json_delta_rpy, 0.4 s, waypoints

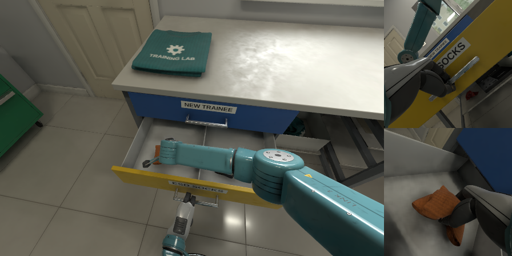R 580 96 532, 0 -1 -100, 98 17 0, 4, tips 17 30 125, 23 50 126, 5 50 126. L 392 4 541, 68 -16 -71, -69 17 -70, 0, tips 17 -39 124, 21 -50 124, 5 -45 123. Base. Head 0 52. Camera 243 0 1147, 62 0 -79, 0 -100 0

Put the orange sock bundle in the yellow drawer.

{"right": {"position": {"x": 0.0, "y": -0.3, "z": 0.7}, "rotation": {"roll": 0.0, "pitch": -0.1, "yaw": 0.0}, "grip": 0.48, "thumb": {"thumb_x": -2.2, "thumb_y": -23.0, "thumb_z": 2.0}, "index": {"index_x": -0.3, "index_y": 35.3, "index_z": 4.0}, "middle": {"middle_x": -1.1, "middle_y": 38.0, "middle_z": 4.0}}, "left": {"position": {"x": -3.2, "y": -1.0, "z": 3.3}, "rotation": {"roll": 0.0, "pitch": 0.5, "yaw": -0.8}, "thumb": {"thumb_x": 4.2, "thumb_y": -20.4, "thumb_z": -8.5}, "index": {"index_x": -1.8, "index_y": 19.0, "index_z": -10.0}, "middle": {"middle_x": -0.8, "middle_y": 2.0, "middle_z": -1.1}}, "base": {"forward": -0.3, "left": 0.2, "turn_left": 0.0}}
